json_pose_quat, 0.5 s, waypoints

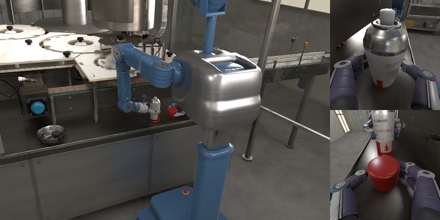R 453 -63 32, 0 95 -31, 100 0 0, 57, tips 0 -40 145, 12 34 146, -12 34 146. L 454 63 74, 16 -93 -34, -99 -17 0, 56, tips 0 36 144, 12 -36 146, -12 -38 146. Camera -998 793 905, 78 -43 -46, -45 -89 7
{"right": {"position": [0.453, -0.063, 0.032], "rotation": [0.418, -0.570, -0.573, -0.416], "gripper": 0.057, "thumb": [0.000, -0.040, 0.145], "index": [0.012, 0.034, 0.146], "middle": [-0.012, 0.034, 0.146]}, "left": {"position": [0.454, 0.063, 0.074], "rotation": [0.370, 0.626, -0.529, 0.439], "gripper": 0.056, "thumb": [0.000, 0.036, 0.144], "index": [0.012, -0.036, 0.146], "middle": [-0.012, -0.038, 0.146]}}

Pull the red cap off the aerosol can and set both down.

{"right": {"position": [0.453, -0.062, 0.024], "rotation": [0.415, -0.572, -0.573, -0.415], "gripper": 0.042, "thumb": [0.000, 0.007, 0.126], "index": [0.012, -0.004, 0.132], "middle": [-0.012, -0.004, 0.132]}, "left": {"position": [0.454, 0.064, 0.074], "rotation": [0.370, 0.625, -0.528, 0.439], "gripper": 0.041, "thumb": [0.000, -0.008, 0.125], "index": [0.012, 0.002, 0.133], "middle": [-0.012, 0.002, 0.133]}}
